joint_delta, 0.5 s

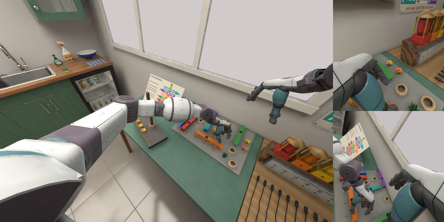R joints 78 59 -50 121 69 -81 30, 623 -213 435, 0 -1 -100, 91 42 0, 119, tips 21 -14 152, 30 130 154, 6 130 155. L joints 77 23 -89 82 88 -35 18, 667 -169 109, -34 -37 -86, -73 68 1, 33, tips 22 -21 153, 22 -95 154, 8 -55 93. Torso joints 547. Base. Head 22 43. Camera 133 31 752, 68 27 -68, 37 -93 0

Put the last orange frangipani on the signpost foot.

R499501500500500501500500t500500500i500500500m500500500 L480321557241609435289501t500500500i500500500m500500500 B500500500
